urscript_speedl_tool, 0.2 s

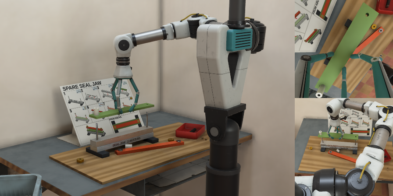R -105 486 1932, 0 100 0, 68 0 -73, 57, tips 0 -44 199, 24 17 198, -26 16 198. Base. Camera 674, 0 22 98, 100 0 0

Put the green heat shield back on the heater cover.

speedl(in_tool([-0.003, -0.002, 0.042, 0.00, 0.00, 0.00]), a=5)
rq_move(194)
set_thumb([0.000, 0.000, 0.000])
set_index([0.000, 0.000, 0.000])
set_middle([0.000, 0.000, 0.000])
set_base([0.000, 0.000, 0.00])
